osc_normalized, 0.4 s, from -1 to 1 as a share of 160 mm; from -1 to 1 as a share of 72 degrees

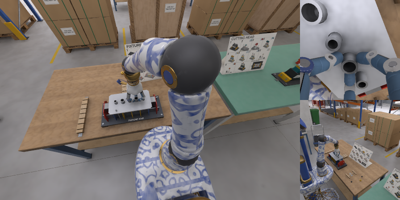R 400 153 154, 1 1 -100, 49 -87 0, 25, tips 0 -21 146, 17 10 146, -18 10 146. Base. Camera 9 138 714, 54 -10 -83, -18 -98 0

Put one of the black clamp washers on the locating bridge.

[0.001, 0.000, 0.174, 0.000, 0.000, 0.000, 0.56, 0.000, -0.015, 0.006, 0.016, 0.008, 0.004, -0.007, 0.005, 0.006, 0.000, 0.000, 0.000]
